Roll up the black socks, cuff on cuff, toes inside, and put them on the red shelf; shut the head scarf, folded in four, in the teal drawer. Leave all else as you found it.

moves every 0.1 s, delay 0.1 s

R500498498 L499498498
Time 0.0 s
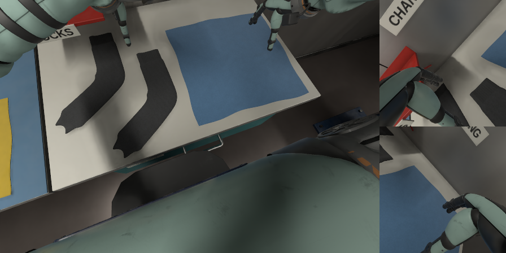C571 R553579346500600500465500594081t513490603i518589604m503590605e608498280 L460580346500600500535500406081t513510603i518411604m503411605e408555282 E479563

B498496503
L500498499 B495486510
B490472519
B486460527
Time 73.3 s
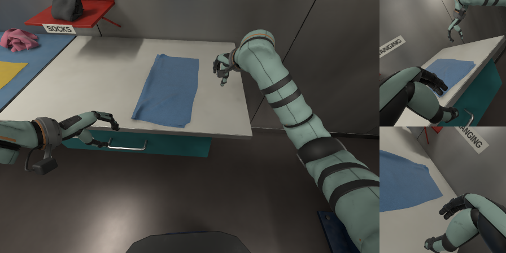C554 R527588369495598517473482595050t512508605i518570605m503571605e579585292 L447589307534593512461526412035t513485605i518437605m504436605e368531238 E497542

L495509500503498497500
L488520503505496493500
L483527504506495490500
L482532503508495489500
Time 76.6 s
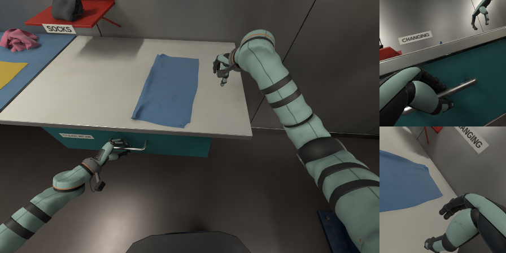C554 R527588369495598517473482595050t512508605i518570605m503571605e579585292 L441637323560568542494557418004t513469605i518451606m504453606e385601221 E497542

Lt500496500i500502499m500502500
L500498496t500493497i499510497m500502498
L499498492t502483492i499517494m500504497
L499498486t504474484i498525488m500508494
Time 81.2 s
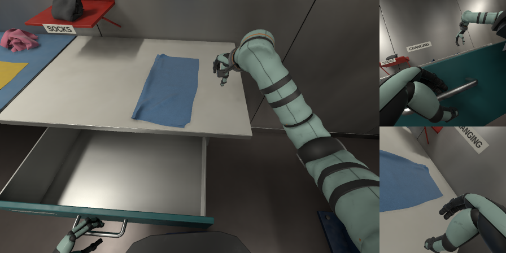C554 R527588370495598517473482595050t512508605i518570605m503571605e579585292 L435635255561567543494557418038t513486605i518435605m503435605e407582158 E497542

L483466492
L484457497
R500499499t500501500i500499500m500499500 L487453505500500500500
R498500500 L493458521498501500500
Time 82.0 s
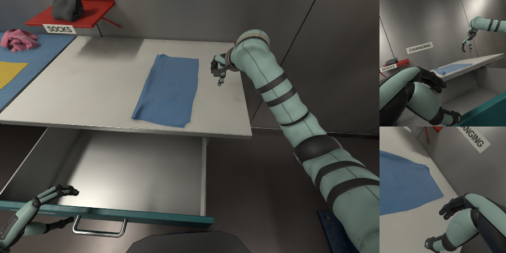C554 R525589371495599516474484595048t512509605i518569605m503570605e577585293 L428606271561572533490549413050t513492605i518429605m503429605e384561168 E497542

R493502503499502499500 L507478563492502502500
R495501502499501500500 L509483552494501503500
R496500501499501500500 L509488539497500504500
R495499500 L509490533498500504500
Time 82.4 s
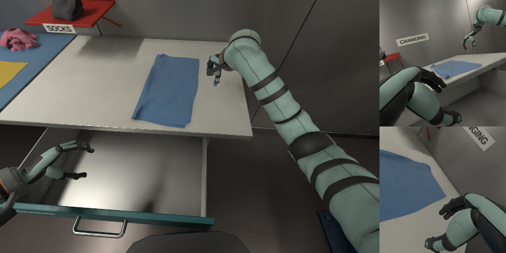C554 R522591372497599514476486596048t512509605i518569605m503570605e574584294 L432600295561576522485538409050t513492605i518429605m503429605e365548205 E497542

R495499500 L509491531497500505500
R496500501499500500500 L507493526498499505500
R497501502499501500500 L506495520499499505500
R498500501 L506495517499499505500
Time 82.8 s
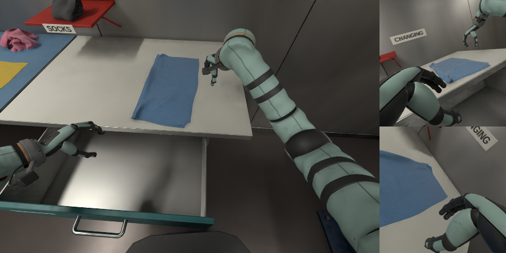C554 R519591373497599512477487596048t512509605i518569605m503570605e571583295 L435598308556581519483533407050t513492605i518429605m503429605e365539225 E497542

R498499500 L505495516499499504500
R497499500499500500500 L506496516500499504500
R497500500499501499500 L507496516499499505500
R497500501 L508496519499500505500
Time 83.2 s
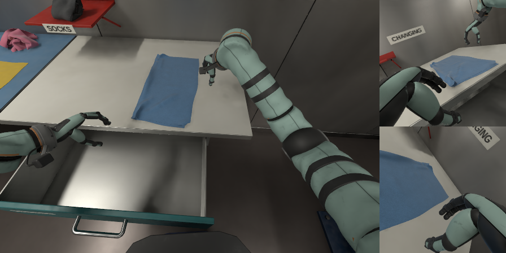C554 R518592374497599512477488597048t512509605i518569605m503570605e569582296 L437597315551584518482531407050t513492605i518429605m503429605e366536235 E497542

R494501502499501500500 L514495535498500508500e508508540
R491503504498502500500 L521494552496499512500e516511557
R489504506498502499500 L525493560495499515500e526506566
R488503505499502499500 L527491562496499515500t500499500i500501500e535500566
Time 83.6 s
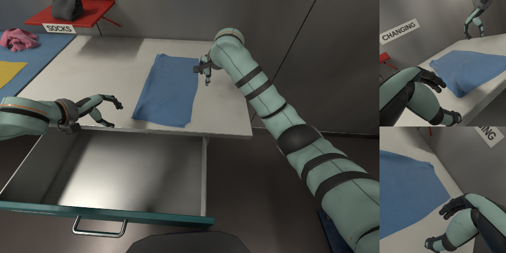C554 R514593376499600509480491597048t512509605i518569605m503570605e566581297 L444596333538592514478523405050t513492605i518429605m503429605e370539252 E497542

R488504504498502499500 L525493560496499514500t500495500i500503500m500502500e541499561
R487502505498502499500 L523495558497499514500t500499500i500501500m500501500
R484504505498502499500 L520500556497500513500
R483505507498503499500 L517504554498501512500
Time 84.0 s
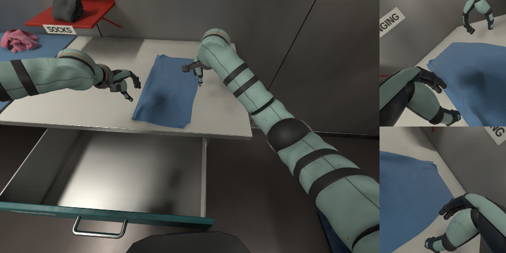C554 R508596378501600506483494598048t512509605i518569605m503570605e559578299 L453595360517598507474511404047t513490605i518431605m503430605e387538278 E497542

R482505507497503499500 L516507552498501511500
R482505507497503499500 L516508550498500511500
R485504505498502499500 L513506541499500509500
R490502503499502499500 L510504528500500507500
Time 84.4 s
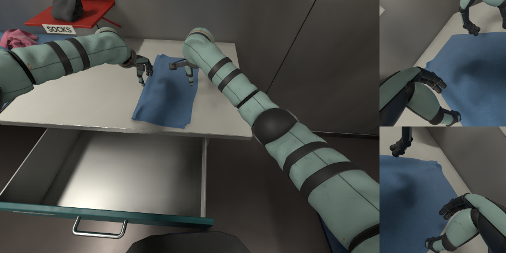C554 R501599381503600501487499599048t512509605i518569605m503570605e549572300 L459598379503600502471502404048t513491605i518430605m503430605e411542294 E497542

L505502514
R499498498
R500498498 L500500499
L500499498500500500500
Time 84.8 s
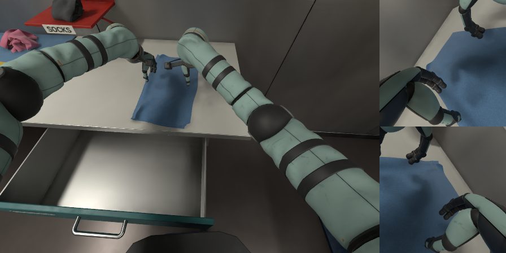C554 R498600383504600500488500599048t512509605i518569605m503570605e544569301 L461600388497600501471500404048t513491605i518430605m503430605e423546298 E497542

L501499498500500500500
R501500498 L501500499
R504510496500502500500 L501511500500502500500
R507522495500503500500 L501522501500504500500
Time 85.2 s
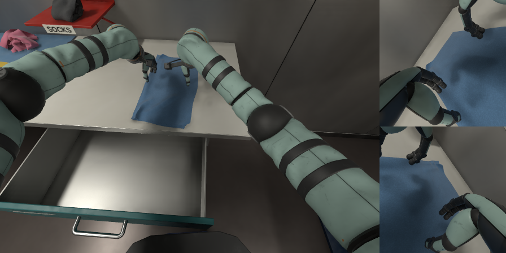C554 R498600383504600500488500599048t512509605i518569605m503570605e544569301 L461600388497600501470500404048t513491605i518430605m503430605e424546299 E497542

R506520497500503500500 L501520500
R503511498 L500511498
L500503497
hold
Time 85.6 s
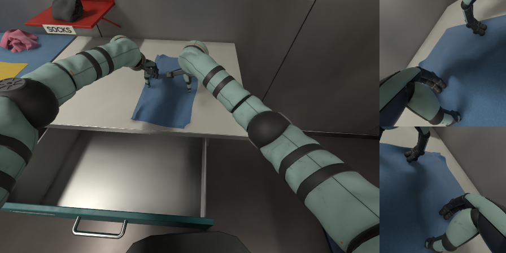C554 R500608382503600500492500600048t512509605i518569605m503570605e545573299 L461608389497600501467500406048t513491605i518431605m503430605e427552299 E497542

R501502499 Lm501500500
hold
Rt501499500
Rt500504500i500495500m500495500 Lt500496500i500505500m500505500
hold
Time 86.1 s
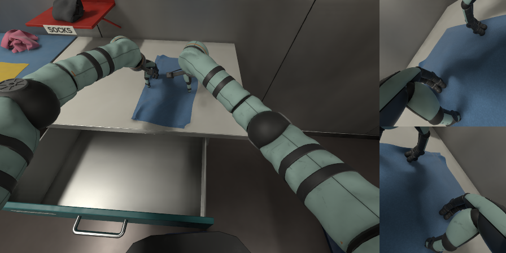C554 R500608383504600500492500600048t512510605i518569605m503570605e545573300 L461608389497600501467500406048t513491605i518430605m504430605e427552300 E497542

Rt500505500m500495500 Lm500505500
Ri500495500m500495500 Lt500496500i500505500m500505500
Rt501504500i500495500m500495500 Lt500496500i500505500m500505500
Rt501504500i500495500m500495500 Lt500496500m500505500
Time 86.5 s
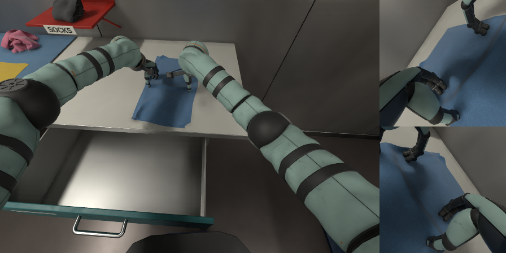C554 R500608383503600500492500600040t512512605i518565605m503564605e545573300 L461608389497600501467500406040t512488605i518435605m504436605e427552300 E497542

R501502499500500500500t501505500i500495500m500495500 Lt500495500i499505500m500505500
Ri500495500m500495500 Li499505500m500505500
Rt500505500i500495500m500495500 Lt501495500m500505500
Rt500505500i500495500m500495500 Lt501495500i500505500m500505500
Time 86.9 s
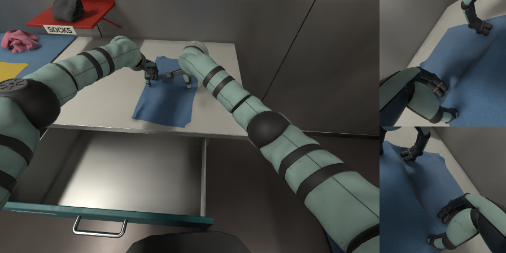C554 R500608383503600501492500600033t512515605i518561605m503559605e545573300 L461608389497600501467500406033t512485605i518438605m504441605e427552300 E497542

Rt500505500i500495500m500495500 Lt501495500i500505500m500505500
Rt501506500i500494500m500495500 Lt500495500i500505500m500505500
Rt501506500i500494500m500495500 Lt500494500i500505500m500505500
Rt501506500i500494500m500495500 Lt500494500i500505500m500505500
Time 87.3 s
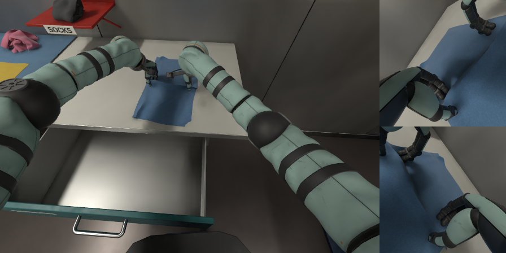C554 R500608383503600501492500600022t512519605i518556606m503553605e545573300 L461608389497600501467500406023t512481605i518443605m504448605e427552300 E497542

Rt500506500i499493500m500495500 Lt500494500i500506500m500505500
Rt500506500i499493500m500495500 Lt500494500i500506500m500505500
Rt500506500i499492500m500494500 Lt500494500i500506500m500505500
Rt500507500i500497499m500494500 Lt500493500i499506500m500506500
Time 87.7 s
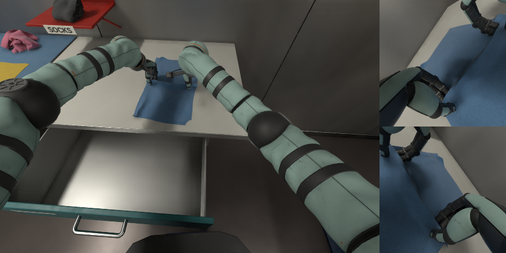C554 R500608383503600501492499600011t512525605i518551607m503547606e545573300 L461608389497600501467500406012t512475605i518449606m504453606e427552300 E497542

Rt500507500m500494500 Lt500493499i499507499m500506499
Rt500508499m500494499 Lt500492499i499507499m500506499
Rt500508497i500493498m500497498 Lt500492499i500507499m500506499
Rt502520492i499485495m501494496 Lt500497499i500506499
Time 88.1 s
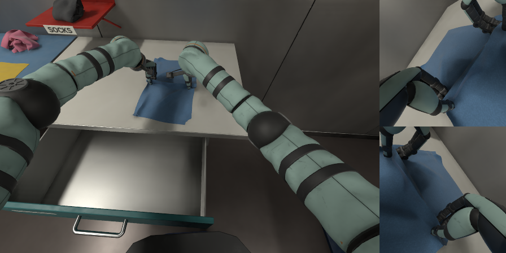C554 R500608383503600501492500600003t513529606i518549606m503542606e545573300 L461608389497600501467500406003t512472605i518454606m503457606e427552300 E497542

Rt504531485i498478491m501490494 Li500506498
Rt505535481i498477488m501488493 Lt500492497i500505498m500503498
Lt502478492i499512495m501507496
Rt505535480m501487492 Lt504466484i498519490m501510493
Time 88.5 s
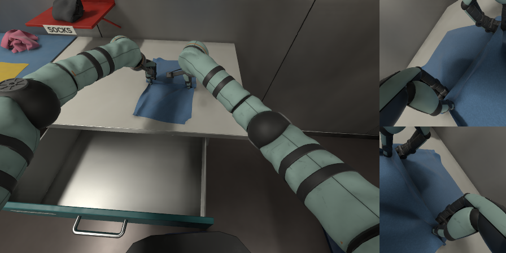C554 R500608382503600501492500600000t512531605i517544605m504542606e545573300 L461608389497600501467500406000t513471605i518457605m503460606e427552300 E497542

R502500500 L500500499t505463480i496522487m501513492
R501497500 L500496499i496522488
R501490499 L500490499i497523487
R501481498 L500481498
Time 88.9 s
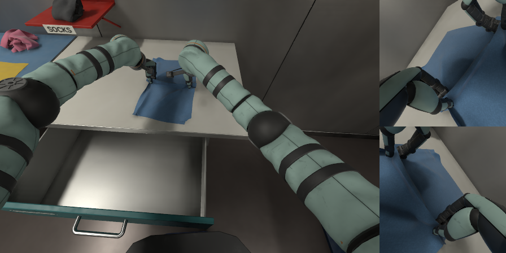C554 R500607382503600500492500600000t511531605i517542605m502543606e545573300 L461608389497600501467500406000t513468605i518457606m504459606e427552299 E497542

R501480498i499480489 L500480497
R501488497 L500488496
hold
hold
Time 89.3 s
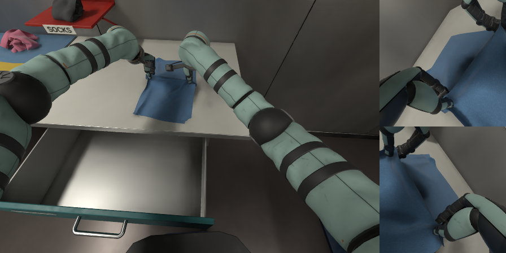C554 R500601382503600501492500600000t511531605i517542605m502543606e546571300 L461602389497600501467500406000t513468605i518456606m504459606e425548299 E497542

hold
hold
hold
Rm502485492
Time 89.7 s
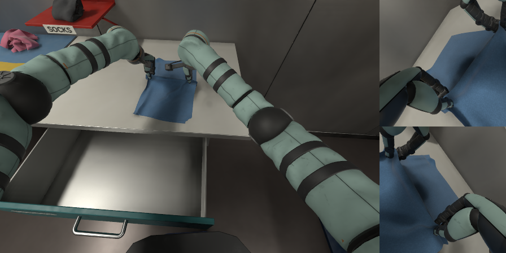C554 R500601382504600500492500600000t509532604i517542605m502544606e546571300 L461602389497600501467500406000t513468605i518456606m504459606e426548299 E497542

L501499498
hold
hold
hold
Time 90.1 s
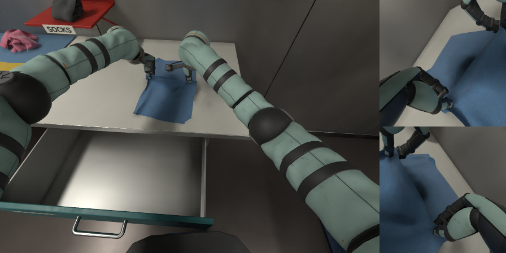C554 R500601382503600500492500600000t510531604i517542605m504542606e545571300 L461602389497600501467500406000t513468605i518456606m504459606e425548299 E497542

hold
hold
R501491498501499500500 L500490496501499500500
R501480497502498500500m501485491 L500479494502498500500e491485499
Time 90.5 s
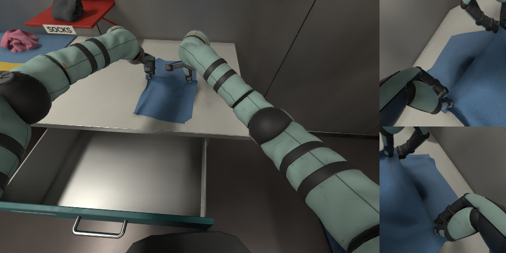C554 R500601382504600500492500600000t509531605i517541604m504543606e545571301 L461601388497600501467500405000t513468605i518456606m504459606e425548299 E497542

R501466497503497501500 L500466491503497499500
R501456495504495501500 L499456488504496499500
R501451493504495500500t508537480i498481489e506483505 L498451486504496499500
R500451489504496500500 L498451483503496499500
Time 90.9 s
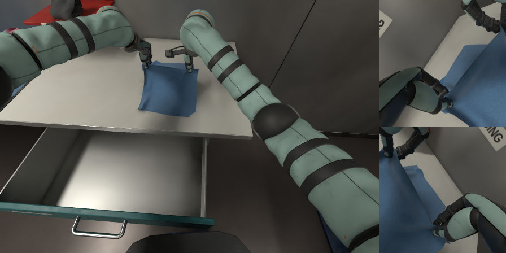C554 R500588381502600505487496599000t510530605i517541604m503542606e548569301 L461588385497600506471505404000t513468605i518456606m504459606e418538296 E497542

R497453482 L496452478
R495455476500498500500 L494455474500498500500
R493457471498499500500 L492456470498499500500
R492460467497500499500e489486502 L491459467497500500500e483475483
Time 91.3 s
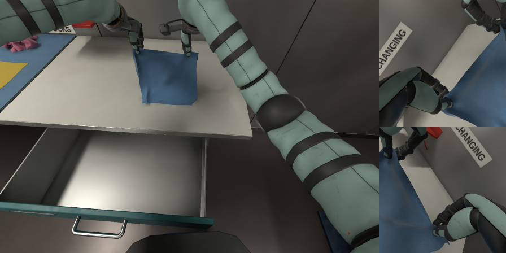C554 R498566373502600508483492598000t510530605i518541604m503542606e548564303 L459566376498600509476508403000t513468605i518456606m504459606e409526291 E497542

R492469461496500499500e494487502 L491468460495500501500e482477481
R492479454494500499500e499490502 L492479454493500502500e481482480
R492489447491500498500m502486492e511485504 L493489448491500502500e480486479
R492497443490500498500e527470508 L493498442490500502500e480489477
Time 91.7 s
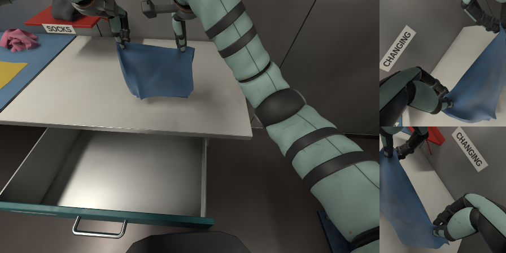C554 R494555355503600502483499598000t510530605i518541604m503542606e546560304 L455555358497600502476501403000t513468605i518456606m504459606e400516282 E497542

R493501441489500498500e536453507 L493501440489500503500
R495503440487500498500e530444503 L493502440488500503500
R495503440487500498500e518450498 L494502440488500503500
R494504441487500498500e507464496 L493504441488500503500
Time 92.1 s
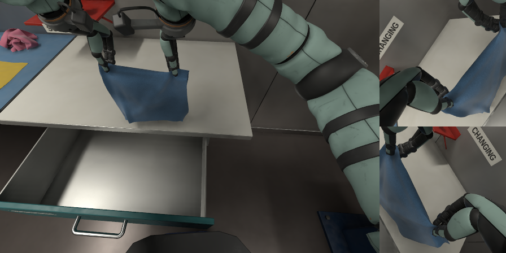C554 R490556329506599488483513598000t510530605i518541604m504542606e559541306 L451556332493599488476486404000t513468605i518456606m504459606e390511270 E497542

R494509445487501499500e500480497 L493509445488500502500
R495516449488501499500e496493499 L495516449488500502500
R497524455488500498500e495503501 L497523454489500503500
R498529458488500498500e494510502 L498529458489500503500
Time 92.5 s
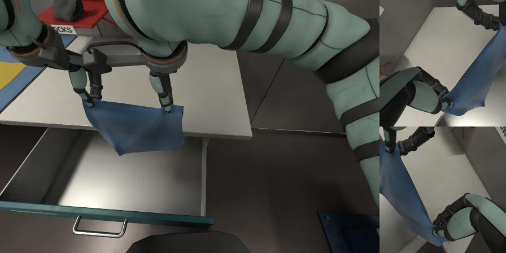C554 R488560308508596474483527595000t510530605i518541604m504542606e560531305 L449561311490596474477473407000t513468605i518456606m504459606e384510262 E497542

R499532458489500498500e491515502 L499531459489500503500
R499532459489500498500e490518502 L498531459489500502500
R498532461489500499500e490523502 L498532460489501502500
R498532465490500499500e491526502 L498532465491500502500
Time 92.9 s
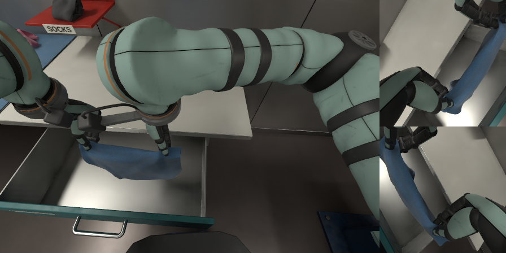C554 R486575288511590458484543589000t510531605i518541605m504542606e557535306 L447576291486590459478457412000t513468605i518456606m504459606e381512258 E497542

R500526477493500499500e494523501 L500526478494500502500
R501521488496500499500e498521500 L501520489495500501500e504502508
R501518493497500500500 L502517494496501500500e512483506
R501520493497500500500 L501519494497501501500e523466507
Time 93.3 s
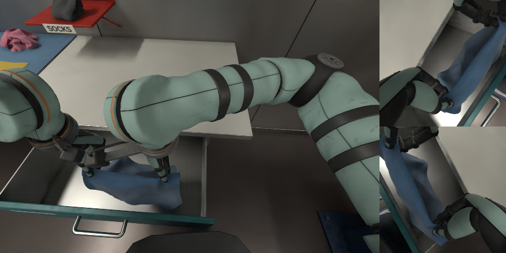C554 R486586280513586451485551585000t510531605i518541605m504542607e554544306 L447587282485586451479449417000t513468605i518456606m504459606e381515260 E497542

R501526493497500500500 L500525494498500501500e522477513
R501531495497501500500m501485491 L499530494498499501500e511502518
R500534496497501499500 L499533495497500501500
R500534498 L499533498
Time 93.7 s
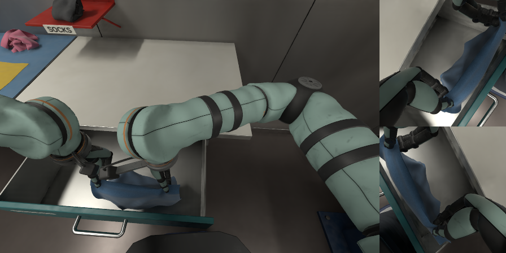C554 R485597278513584447485554583000t510530605i518541605m504542606e553555306 L446597280483584448480446419000t513468605i518456606m504459606e388507266 E497542

R501531503501500501500e506533493 L501530504501500500500
R502529509504500501500e508533491 L502528510504499499500
R504529516507500501500 L502527516507500498500
R504529522509500502500 L502528522510500498500
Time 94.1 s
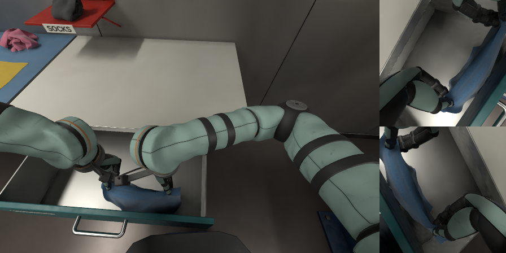C554 R486611279513584448486554583000t510531605i518541605m504542607e555568303 L447611282483584448480446419000t514468605i518456606m504460606e391515274 E497542

R503531526511500503500 L502530526511500497500
R503532528512500503500 L502531529512500497500
R503532529513500502500 L502532530513500497500
R504532529513500502500e510533481 L502531530514500497500
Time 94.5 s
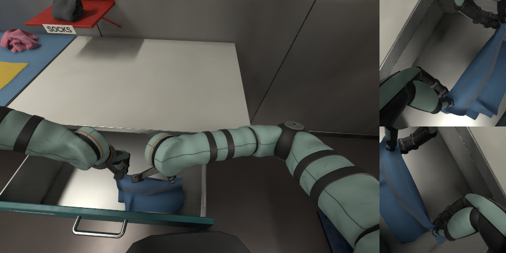C554 R486625291510591460484541590000t510531605i518541605m504542607e560581298 L447625294486591461478459412000t514467605i518456606m504460606e392526280 E497542

R504531529513500503500e510532480 L502530529513499497500
R504530528513500503500 L502530528513499496500
R504529528514500502500 L502529528513500496500
R504529528513500502500 L501528527513500497500
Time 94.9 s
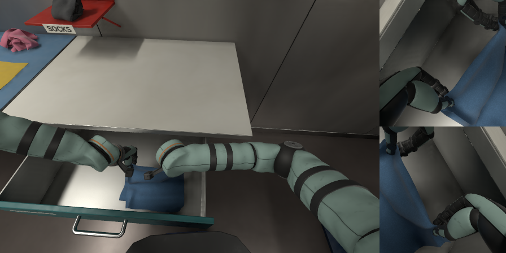C554 R487640306507598480483521596000t510531605i518541605m504542607e563592291 L448640309491598480476479405000t515468605i518456606m504461605e392540283 E497542

R503528527513500503500 L501527527513500497500
R503526525512500503500 L502525525512499497500e504533500
R503520519509500502500 L501519519510499497500e504526499
R503512512506500502500 L501512512507500498500
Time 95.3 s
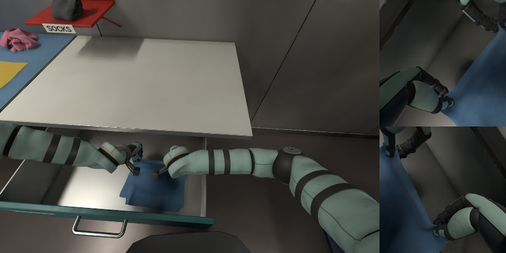C554 R488652318504600496483504598000t510531605i518541605m504542607e564595288 L449652320495600496475495403000t515468605i518456606m504461605e394554284 E497542

R502505506504500501500 L500505505
hold
Ri497480489 L500499500501499500500
hold
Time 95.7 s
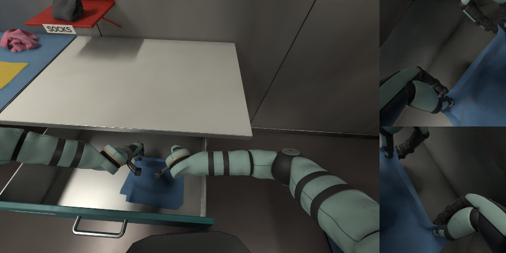C554 R488655321503600501483500599000t510531605i518541605m504542607e564596288 L449655323497600500475500403000t515468605i518456606m504461605e394559283 E497542

hold
Rt507537479i497480488
Rt507537480 Lm501511493
R501499500501500500500t506527487i498488493m501492494 L500498501501500500500t501475487i498516492m500504496
R501499502502500500500t504506496i499507500m500508499 L500498502502500500500t499496497i500496499m500489500
R501499503503500501500t503488500i500519501m499518499 L500499503503500499500t497514500i499484500m500476502
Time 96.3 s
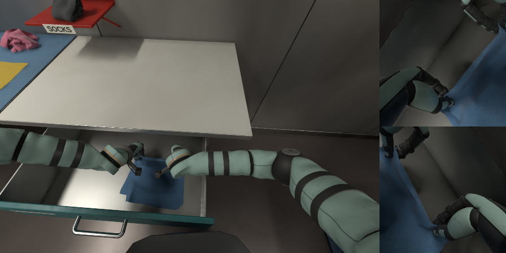C554 R489655321503600501483499599000t510531605i518541605m504543607e564596288 L449655323497600501476500403000t515468605i518455606m503461605e394559283 E497542

R501498504504500501500t502483500i499517500 L501499504504500499500t497518501i498482500m501480501
R501497504505500501500t501481501i500518500m499515499 L502498505505500499500t497520501i499483499m500484500
R501497504505500501500t500490500i500509500m500507499 L501497505505500499500t499510500i500493499m500494499
R501496504505500501500t500497500i500504500m500503500 L501495504506500499500t500503500
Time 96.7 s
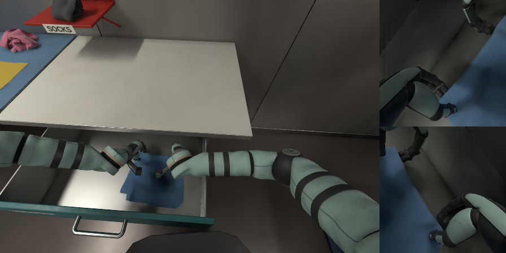C554 R489655323503600507483494598028t513519605i518559605m503560606e565596287 L449655326498600507476506403030t513481605i518439606m504439606e393562282 E497542

R501494504506500501500 L501493504507500498500i500501500
R501489502506500501500i500499500 L501489501506500498500
R501485498505500501500e504497503 L500485498505500499500
R500485491 L500485491502500500500
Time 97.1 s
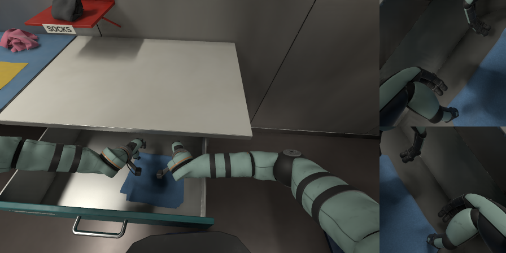C554 R489652325501599515483485597035t513515604i518563605m503563605e566596287 L450652328500599515476515404035t513485605i518437605m503437605e391563279 E497542

R500485483499500500500 L500486483499500500500
R499482475496500500500 L499482475497500501500e492485496
R498479468494500499500 L499478469494500502500e492479496
R498474466489500498500 L499474466489500503500e492471497
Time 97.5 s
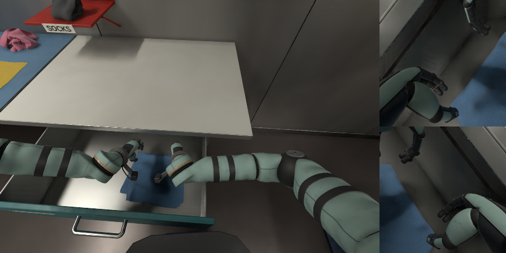C554 R489645318500599514483486598035t513516605i518563605m503563605e567597286 L449645321500599515476515404035t513484605i518437605m503437605e387559277 E497542

R498469468485500497500 L499469467484500504500e496463500
R498459476485500496500 L500459476484500504500e498455500
R499450486486500497500 L500450486486500503500e500450497
R499445492488499498500e484480519 L500445492487500503500
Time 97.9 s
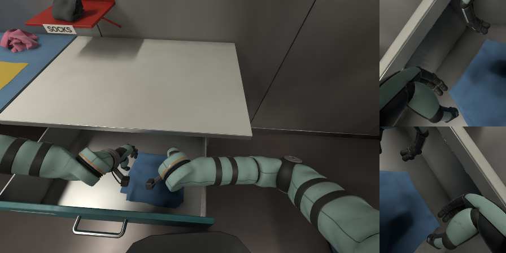C554 R488632305504600496483505598035t513516605i518562605m503563605e564599284 L448632308495600497476496403035t513484605i518437605m503437605e384544276 E497542

R499445494489499497500e489453537 L501444494488500503500
R500451495490500497500e495436541 L502451495490500503500
R501460496492501498500e499438532 L502461496492500502500
R501476497495500499500e500462517 L502477497494500501500
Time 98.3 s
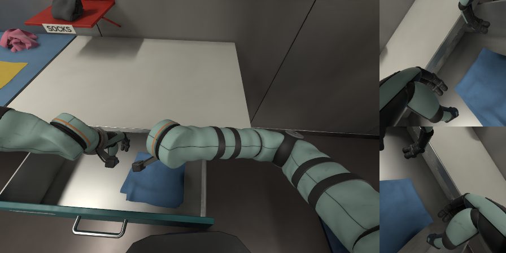C554 R487610302507598480483521596035t513516605i518562605m503563605e560582297 L448610305492598481477479405035t513484605i518437605m503437605e385524271 E497542

R500490498e500487506 L502491498
L501497499
hold
R501498499
